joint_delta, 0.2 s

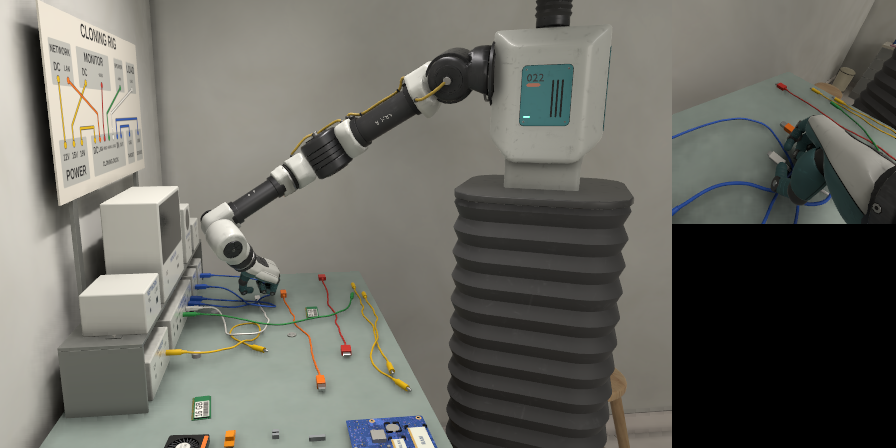R joints -13 61 46 -128 97 6, 53 -646 22, -26 -35 -90, -81 59 0, 10, tips 17 29 106, 18 64 108, 6 43 74, -10 40 66, -21 39 60. Torso joints 446. Base. Camera 1146 41 470, -90 -39 -21, -40 92 0

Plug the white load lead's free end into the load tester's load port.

R507497463513482470501t500500500i500501500m500500500r500500500l500500500 B500500500
